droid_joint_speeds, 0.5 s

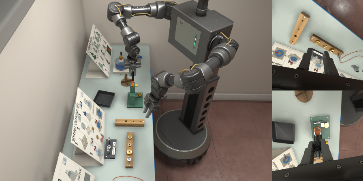R joints 97 22 -112 119 -70 -3 119, 430 -157 248, -1 0 -100, -91 40 1, 18. L joints 98 23 -125 112 -52 -24 -18, 527 168 214, 34 -7 -94, 20 98 0, 30. Torso joints 856. Base. Camera 1102 979 1404, -37 -60 -71, -85 52 1

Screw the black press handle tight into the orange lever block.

[-0.02, 0.01, 0.03, 0.00, -0.03, 0.00, 0.99, 1.00, 0.00, 0.00, 0.00, 0.00, 0.00, 0.00, 0.01, 0.73, 0.001, 0.000, 0.000, 0.000]
